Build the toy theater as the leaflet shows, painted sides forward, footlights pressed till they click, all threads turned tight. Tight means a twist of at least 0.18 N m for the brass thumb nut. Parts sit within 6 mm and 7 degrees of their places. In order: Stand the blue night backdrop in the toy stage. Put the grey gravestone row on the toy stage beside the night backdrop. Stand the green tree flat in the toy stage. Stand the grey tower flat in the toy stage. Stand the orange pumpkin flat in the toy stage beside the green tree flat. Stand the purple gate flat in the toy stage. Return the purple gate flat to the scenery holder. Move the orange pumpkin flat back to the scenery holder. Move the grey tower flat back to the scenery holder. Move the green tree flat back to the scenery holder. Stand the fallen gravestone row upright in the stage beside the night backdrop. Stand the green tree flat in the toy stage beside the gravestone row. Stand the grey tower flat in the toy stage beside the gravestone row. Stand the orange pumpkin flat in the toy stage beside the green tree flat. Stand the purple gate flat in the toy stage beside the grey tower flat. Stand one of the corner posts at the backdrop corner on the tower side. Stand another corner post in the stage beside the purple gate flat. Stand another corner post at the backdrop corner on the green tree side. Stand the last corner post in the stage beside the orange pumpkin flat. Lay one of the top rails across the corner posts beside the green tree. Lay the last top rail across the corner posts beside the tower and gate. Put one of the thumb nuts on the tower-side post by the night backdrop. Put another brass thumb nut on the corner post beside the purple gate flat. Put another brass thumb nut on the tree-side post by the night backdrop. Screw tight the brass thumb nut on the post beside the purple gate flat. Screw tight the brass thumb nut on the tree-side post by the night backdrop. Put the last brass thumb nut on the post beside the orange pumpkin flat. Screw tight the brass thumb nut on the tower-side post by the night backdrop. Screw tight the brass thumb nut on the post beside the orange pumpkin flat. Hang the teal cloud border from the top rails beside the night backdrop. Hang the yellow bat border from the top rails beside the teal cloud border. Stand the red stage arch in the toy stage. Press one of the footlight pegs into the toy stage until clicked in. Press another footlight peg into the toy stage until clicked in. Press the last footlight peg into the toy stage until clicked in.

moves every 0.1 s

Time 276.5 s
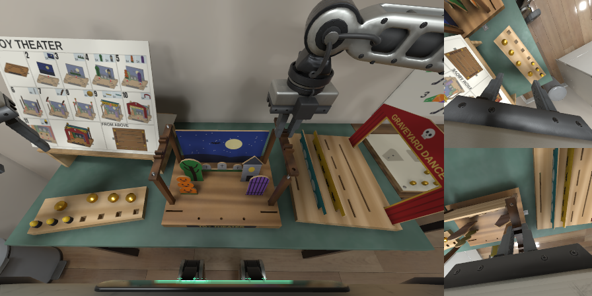C552 R536574317500600500600500500017e603520290 L405564292500600500430500429060e369528233 E500552

R500504500
hold
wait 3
R500501500
R500503501
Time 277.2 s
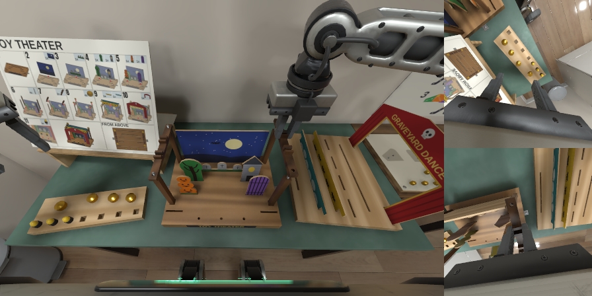C552 R536574318500600500600500500017e603521290 L405564292500600500430500429060e369528233 E500552

R500505501
R500506501
R500506500
R500506500
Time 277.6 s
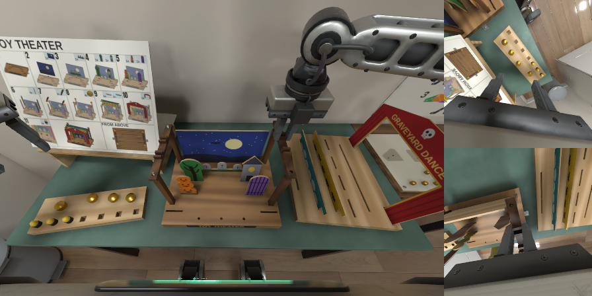C552 R536577318500600500600500500017e603522290 L405564292500600500430500429060e369528233 E500552

R500505500
R500505500
R500506500
R500506500
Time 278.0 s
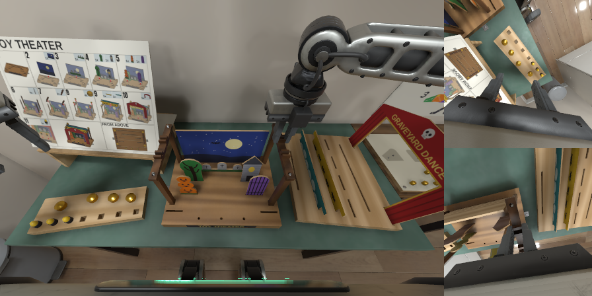C552 R536579318500600500600500500017e603523290 L405564292500600500430500429060e369528233 E500552

R500504500
hold
hold
R500501500500500500511
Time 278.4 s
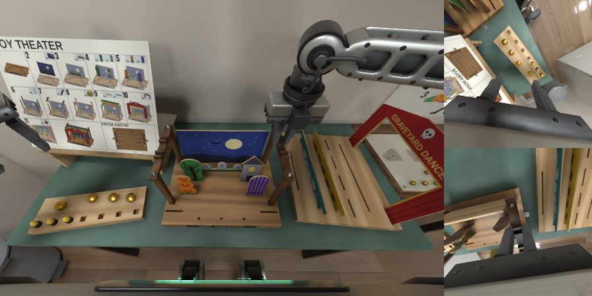C552 R536580318500600500600500500017e603523290 L405564292500600500430500429060e369528233 E500552

hold
hold
hold
R502495499500498500500 L501505500500501500500
